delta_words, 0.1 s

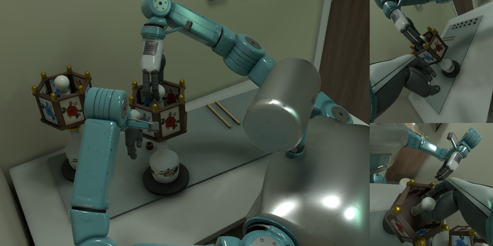R -102 582 918, 1 100 1, -26 2 -97, 37, tips 15 20 125, 24 72 126, 6 72 126. L -147 615 720, 0 100 0, -2 0 -100, 24, tips 15 -27 124, 24 -66 125, 6 -66 125. Base. Camera 927, -3 60 80, 100 5 0

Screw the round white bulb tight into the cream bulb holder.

R down 1 away 1 cw 19 close 16t501511498i499494498m500497498 L away 1 open 1t500500500m500499500 B500500500
